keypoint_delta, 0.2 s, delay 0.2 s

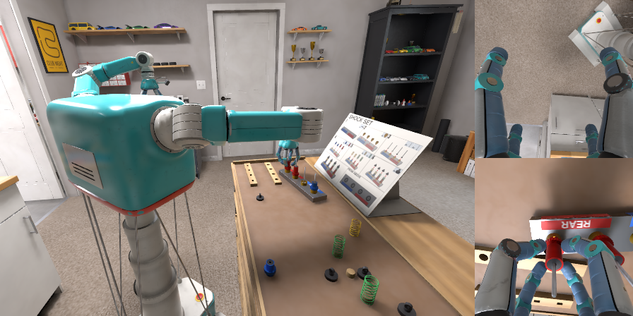R 212 390 896, 0 100 0, -49 0 -87, 29, tips 0 -21 123, 21 0 123, 0 21 123, -21 0 123. L -444 148 1149, -1 100 -1, 83 0 -55, 126, tips 0 73 123, 73 0 123, 0 -73 123, -73 0 123. Base. Camera 1327, -1 37 93, 100 4 0

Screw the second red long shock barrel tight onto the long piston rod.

R501500500456500508541500493t500501500i500500500m500500500r500500500 L500500500 B500500500
